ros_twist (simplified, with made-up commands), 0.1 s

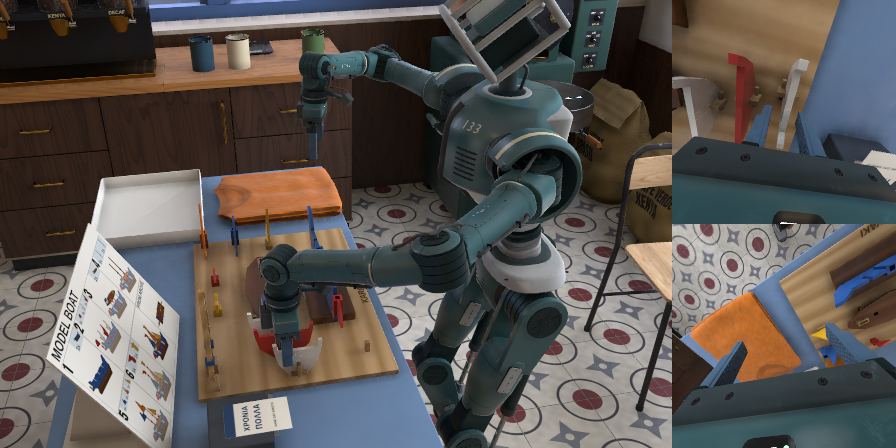R 400 -302 1115, 1 1 -100, 26 97 1, 110. L 539 268 926, 0 0 -100, -4 100 0, 34. Base. Camera 591 1295 1809, -13 -86 -50, -99 16 -1

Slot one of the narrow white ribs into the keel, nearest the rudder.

right_twist: {linear: {x: 0.000, y: 0.000, z: 0.000}, angular: {x: 0.00, y: 0.00, z: 0.00}}
right_gripper: {position: 0.110}
left_twist: {linear: {x: -0.002, y: -0.002, z: -0.020}, angular: {x: 0.00, y: 0.00, z: 0.00}}
left_gripper: {position: 0.034}
cmd_vel: {linear: {x: 0.000, y: 0.000}, angular: {z: 0.00}}
